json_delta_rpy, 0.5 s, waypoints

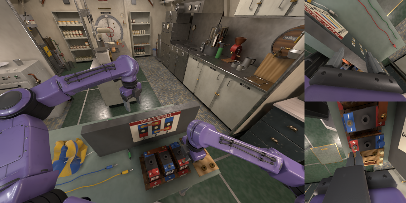R 358 -106 173, 0 0 -100, 88 48 0, 7. L 501 199 323, 0 0 -100, 88 -48 0, 66. Base. Head 12 41. Camera 133 18 693, 74 16 -65, 21 -98 0

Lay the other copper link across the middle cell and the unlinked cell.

{"right": {"position": {"x": 0.1, "y": 0.0, "z": -8.1}, "rotation": {"roll": 0.0, "pitch": 0.0, "yaw": 0.5}, "grip": 0.09}, "left": {"position": {"x": 0.1, "y": -0.3, "z": -0.1}}}
